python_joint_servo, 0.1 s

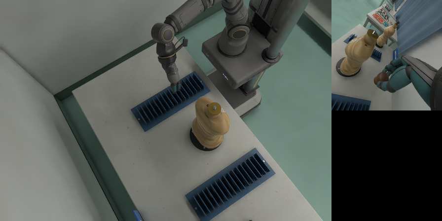R joints 30 15 41 81 23 70 -66, 483 126 383, 0 -1 -100, 35 94 -1, 24, tips 13 20 104, 18 56 105, 3 56 105. Torso joints 484. Base. Camera 714 523 1302, -15 -33 -93, -84 54 -6
arm.servo_j([0.527, 0.256, 0.714, 1.420, 0.409, 1.222, -1.148])
arm.gripper.move(0.024)
arm.move_thumb(0.013, 0.020, 0.104)
arm.move_index(0.018, 0.056, 0.105)
arm.move_middle(0.003, 0.056, 0.105)
torso.move(0.484)
base.move(0.000, 0.000, 0.000)

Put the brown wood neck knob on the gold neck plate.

arm.servo_j([0.448, 0.330, 0.757, 1.285, 0.367, 1.357, -1.188])
arm.gripper.move(0.009)
arm.move_thumb(0.015, 0.037, 0.099)
arm.move_index(0.018, 0.045, 0.102)
arm.move_middle(0.004, 0.050, 0.103)
